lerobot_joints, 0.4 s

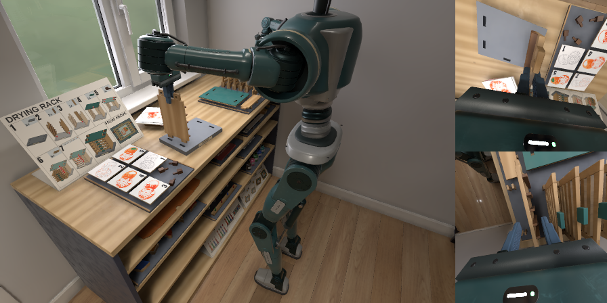R joints 46 67 -31 59 81 -100 74, 434 -571 180, 0 24 -97, 100 -1 0, 42. L joints 101 34 -106 88 -80 80 -131, 511 166 226, 0 -1 -100, 5 100 -1, 8. Torso joints 480. Base. Camera -155 846 654, 41 -69 -60, -87 -50 -2
{"right_j1.pos": 45.9, "right_j2.pos": 67.4, "right_j3.pos": -31.1, "right_j4.pos": 58.9, "right_j5.pos": 81.0, "right_j6.pos": -100.0, "right_j7.pos": 74.5, "right_grip.pos": 38, "left_j1.pos": 100.9, "left_j2.pos": 34.5, "left_j3.pos": -106.1, "left_j4.pos": 88.4, "left_j5.pos": -80.3, "left_j6.pos": 80.2, "left_j7.pos": -130.9, "left_grip.pos": 8, "t1.pos": 480.3, "forward.pos": 0.0, "left.pos": 0.0, "turn_left.pos": 0.0}

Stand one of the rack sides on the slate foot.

{"right_j1.pos": 45.8, "right_j2.pos": 67.4, "right_j3.pos": -31.0, "right_j4.pos": 59.0, "right_j5.pos": 81.1, "right_j6.pos": -99.9, "right_j7.pos": 74.4, "right_grip.pos": 38, "left_j1.pos": 100.6, "left_j2.pos": 35.3, "left_j3.pos": -106.0, "left_j4.pos": 88.6, "left_j5.pos": -81.0, "left_j6.pos": 80.1, "left_j7.pos": -136.6, "left_grip.pos": 0, "t1.pos": 480.4, "forward.pos": -0.2, "left.pos": 0.2, "turn_left.pos": 0.0}
